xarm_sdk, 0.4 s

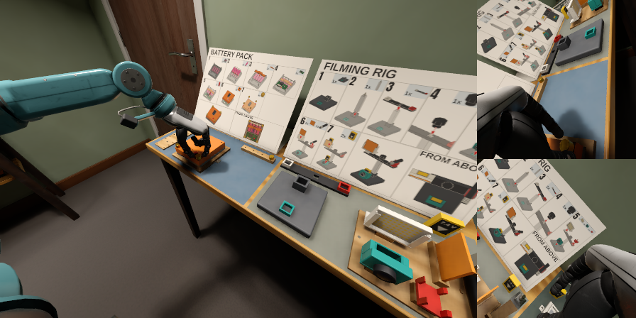R 478 -332 217, 0 0 -100, 100 0 0, 16, tips 15 25 125, 15 69 126, 6 43 74. L 531 291 56, -1 1 -100, -52 86 1, 11, tips 15 -28 125, 15 -65 126, 6 -43 72. Base. Head 24 41. Camera 250 34 351, 69 31 -66, 41 -91 0
right.set_servo_cartesian([477.9, -331.9, 216.8, 180.0, 0.2, 90.0])
right.set_gripper_position(146)
right.move_thumb(14.9, 24.8, 124.5)
right.move_index(15.3, 69.2, 125.6)
right.move_middle(6.3, 43.3, 74.1)
left.set_servo_cartesian([530.6, 290.6, 56.3, 179.4, -0.2, -148.8])
left.set_gripper_position(98)
left.move_thumb(15.3, -28.3, 124.7)
left.move_index(15.0, -65.3, 125.6)
left.move_middle(6.0, -43.3, 72.1)
base.move(0.0, 0.0, 0.0)
head.move(24.1, 41.3)

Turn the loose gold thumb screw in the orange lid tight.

right.set_servo_cartesian([477.9, -331.7, 217.1, 179.9, 0.3, 90.0])
right.set_gripper_position(147)
right.move_thumb(14.9, 24.3, 124.5)
right.move_index(15.2, 69.1, 125.7)
right.move_middle(6.2, 43.6, 73.7)
left.set_servo_cartesian([530.7, 290.8, 57.2, 179.6, -0.2, -103.9])
left.set_gripper_position(100)
left.move_thumb(15.3, -28.4, 124.7)
left.move_index(14.7, -65.0, 125.5)
left.move_middle(6.2, -43.5, 74.0)
